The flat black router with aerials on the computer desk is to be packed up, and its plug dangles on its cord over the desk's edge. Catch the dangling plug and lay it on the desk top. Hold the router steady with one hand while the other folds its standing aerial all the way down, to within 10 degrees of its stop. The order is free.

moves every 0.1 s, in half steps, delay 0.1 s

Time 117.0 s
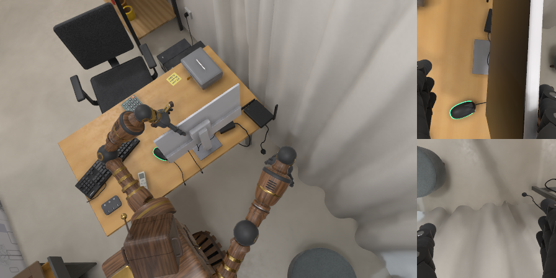C568 R547844344500600500442500581126t500425645i523574647m500574647r477574647e505812274 L424831405538590520558494419126t500576645i523426647m500426647r477426647e341833368

hold
R502498500
R510492500504502499500
R526482501511504498500
R541464499519506495500
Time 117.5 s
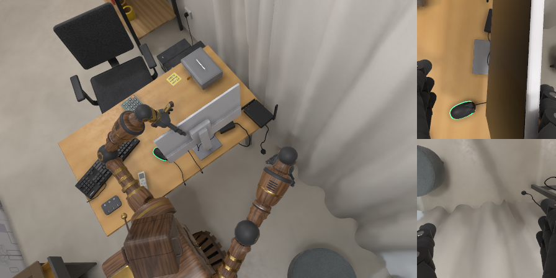C568 R550842345501600504443498582126t500425645i523574647m500574647r477574647e507813274 L424831406538590520558494419126t500576645i523426647m500426647r477426647e341834369

R557454498525508494500e530500481
R572440493530510491500e542512481
R586434487532512489500e543514473
R593424478537512486500e550512472
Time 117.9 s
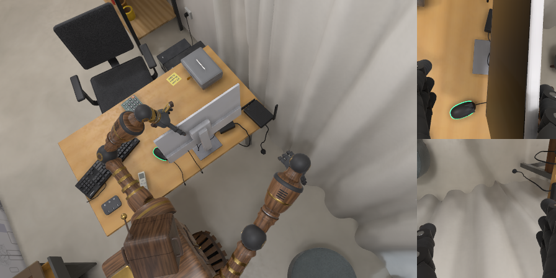C568 R566830343508596525449483584126t500425645i523574647m500574647r477574647e515814269 L424831405538590520558494419126t500576645i523426647m500426647r477426647e341834369

R597416468539514485500e551516466
R597410454540516483500 L498498498
R593410443538516482500
R588414438534516482500
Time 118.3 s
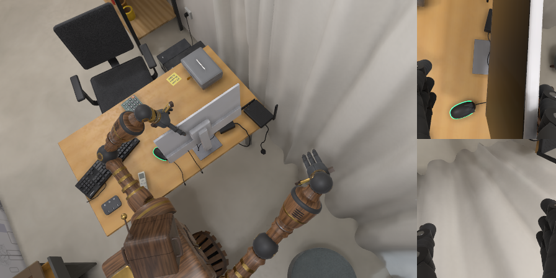C568 R588811334524583550455464582126t500425645i523574647m500574647r477574647e526818260 L424831405538590520558494419126t500576645i523426647m500426647r477426647e341833368

R576418436532516481500
R564426434528514481500
R554438438524512482500
R540448448519510485500
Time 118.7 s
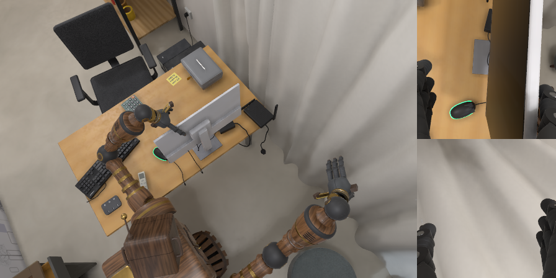C568 R603794320540567563458453577126t500425645i523574647m500574647r477574647e534821252 L424831405539590520558494419126t500576645i523426647m500426647r477426647e341833368

R525462462514508490500
R514476476507504493500
R506490489
hold
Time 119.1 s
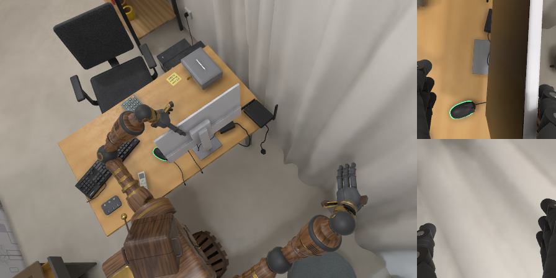C568 R607788315546560565458450576126t500425645i523574647m500574647r477574647e537822249 L424831405538590520558494419126t500576645i523426647m500426647r477426647e341833368

hold
L505478495503500496500
L510454490508500489500
R499498496502500500500 L512438490514500480500
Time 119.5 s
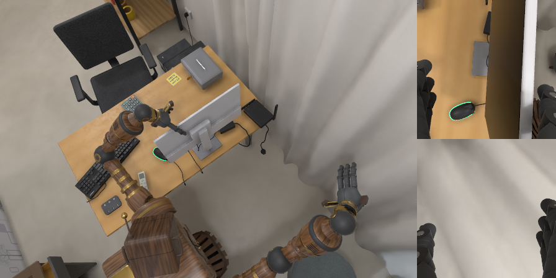C568 R607788315546560565458450576126t500425645i523574647m500574647r477574647e537822250 L425826405541588523558494419126t500576645i523426647m500426647r477426647e337825363

L513432496519500473500
R500498502 L511442504519500473500
R502502502 L513454506516500476500
L509474504509500485500
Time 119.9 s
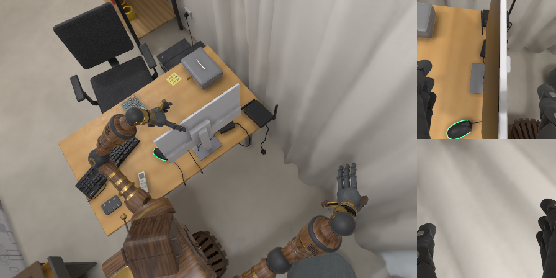C568 R607788315546560566458450575126t500425645i523574647m500574647r477574647e537822250 L428813405557575534557494418126t500576645i523426647m500426647r477426647e335826361

L502490498
hold
hold
hold
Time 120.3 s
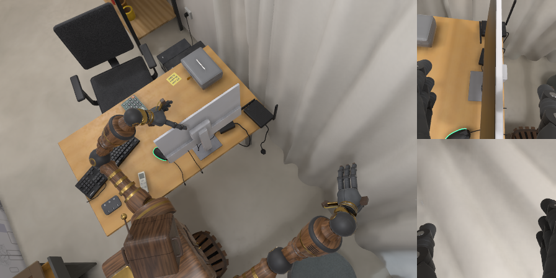C568 R607788314546560566458450575126t500425645i523574647m500574647r477574647e537822249 L428812405559573535556494418126t500576645i523426647m500426647r477426647e335827361

R498498502
R498498502 L498498500
L498492502501500496500
L497482508502498490500
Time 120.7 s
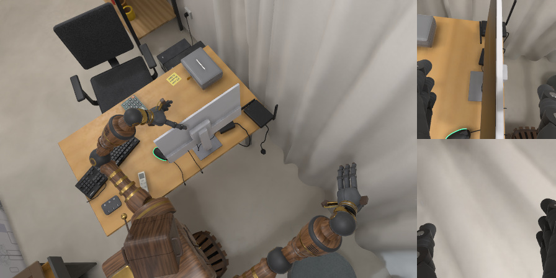C568 R607788315546560566458450575126t500425645i523574647m500574647r477574647e537822250 L428811405559573535556493418126t500576645i523426647m500426647r477426647e335828362

L496470513503496484500
L491456515502496478500
L487444518501496472500
L484434524502494468500
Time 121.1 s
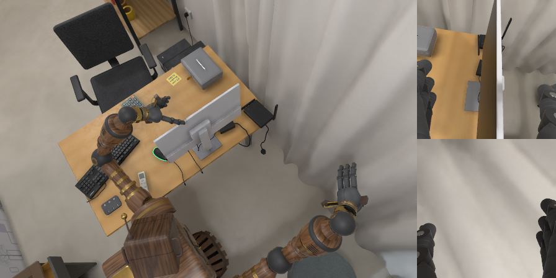C568 R607788315546560566458450575126t500425645i523574647m500574647r477574647e537822250 L427802409569561537557485419126t500576645i523426647m500426647r477426647e336832364

L477426526503494462500
L471416525501494458500
R500500500 L465410528500494453500
L454406528501494451500
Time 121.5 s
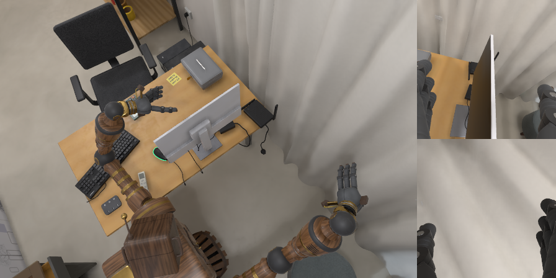C568 R607788315546560566458450575126t500425645i523574647m500574647r477574647e537822250 L420783415583537541553468422126t500576645i523426647m500426647r477426647e337836366

L450406528499496449500
L444406529497496447500e533528530
L438408528497498447500e539526533
L437412525497500449500e536518529
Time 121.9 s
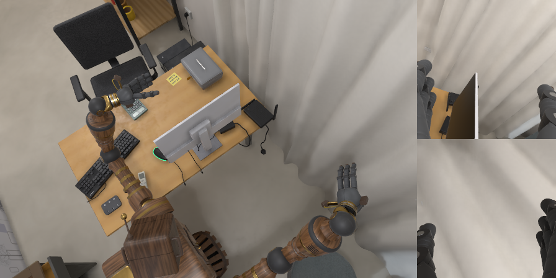C568 R607788315546560566458450575126t500425645i523574647m500574647r477574647e537822250 L408762421590503543538448424126t500576645i523426647m500426647r477426647e343842372

L433416523497500451500e532510524
L433422521497502451500e531506522
L435430521498504455500e529502519
L440440520497504459500e527498517
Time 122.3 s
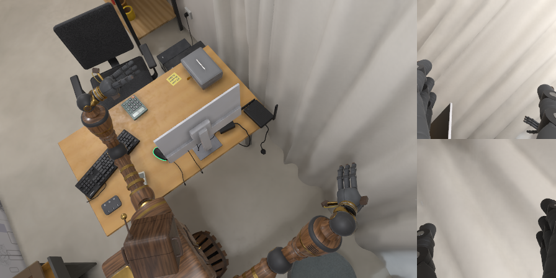C568 R607788315546560566458450575126t500425645i523574647m500574647r477574647e537822250 L393745426586471541515436425126t500576645i523426647m500426647r477426647e350843376

L446446517496504463500
L451454514496504467500
L456460508497504471500
R498496498 L460468505498504477500
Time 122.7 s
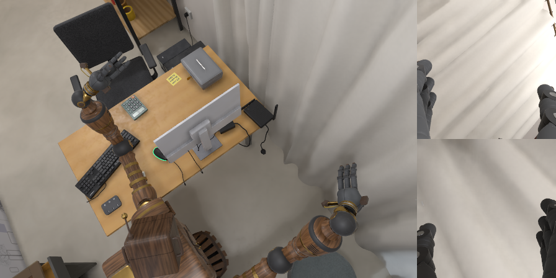C568 R607788314546560566458450575126t500425645i523574647m500574647r477574647e537822249 L382734429578452539495432427126t500576645i523426647m500426647r477426647e355842379

L472476507499504484500
R501502504 L484484507498502487500
L493492505
R498498500
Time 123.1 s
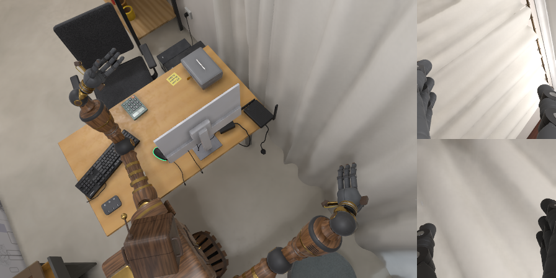C568 R607788315546560566458450575126t500425645i523574647m500574647r477574647e537822249 L378731430574445539488432428126t500576645i523426647m500426647r477426647e358840380

L498498498500500498500
hold
R501500496
L495498503
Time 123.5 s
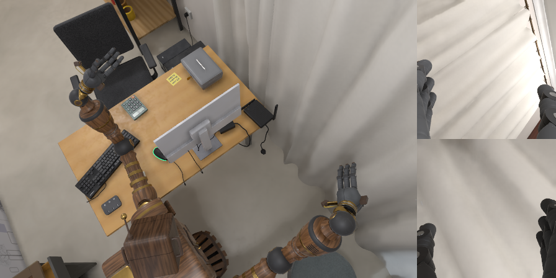C568 R607788315546560566458450575126t500425645i523574647m500574647r477574647e537822249 L377731430574445539487432428126t500576645i523426647m500426647r477426647e357841380

L481494515497500495500
L470492531494500491500
L468490541492504490500
R500500502 L476484544489508492500
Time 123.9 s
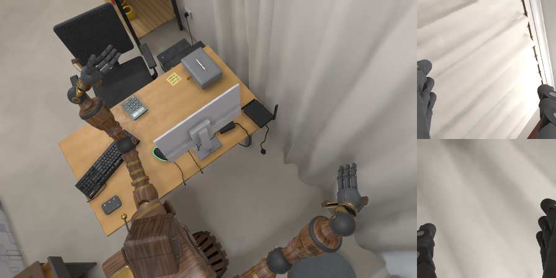C568 R607788315546560566458450575126t500425645i523574647m500574647r477574647e537822249 L372729436571442540482430431126t500576645i523426647m500426647r477426647e364835382

L494476533489512494500
L512468514490516498500
L525456494493518503500
L537448476497518508500
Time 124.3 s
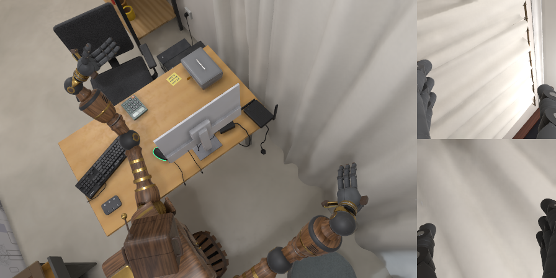C568 R607788315546560566458450575126t500425645i523574647m500574647r477574647e537822249 L374723440575444534473426438126t500576645i523426647m500426647r477426647e373817380

L542442457500518512500
L548438448500516512500
L556434457495510507500
L565434479489504502500
